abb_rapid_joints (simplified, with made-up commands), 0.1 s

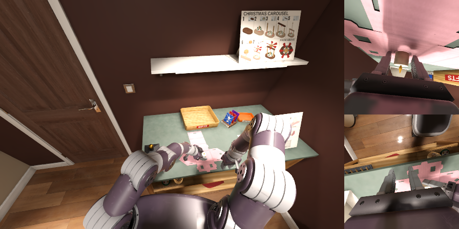R joints 27 26 39 100 -4 17 -32, 348 -343 101, -4 0 -100, -15 99 0, 36. L joints -36 62 61 16 82 29 -113, 467 -233 20, 15 -69 -71, 98 21 0, 54. Torso joints 798. Base. Camera 26 -1 859, 73 2 -68, 2 -100 0
T_ROB_R: MoveAbsJ [27.3,26.2,39.1,99.9,-3.8,16.6,-32.1], v10, fine, tool0;
T_ROB_R: g_MoveTo 36.0;
T_ROB_L: MoveAbsJ [-35.5,61.7,61.2,16.2,81.9,28.8,-113.5], v10, fine, tool0;
T_ROB_L: g_MoveTo 53.5;
Set_torso [797.7];
Set_base [0.0,0.0,0.0];

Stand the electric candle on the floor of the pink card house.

T_ROB_L: MoveAbsJ [-35.3,61.4,61.7,16.1,82.0,29.0,-113.8], v20, fine, tool0;
Set_base [0.1,-0.1,0.0];
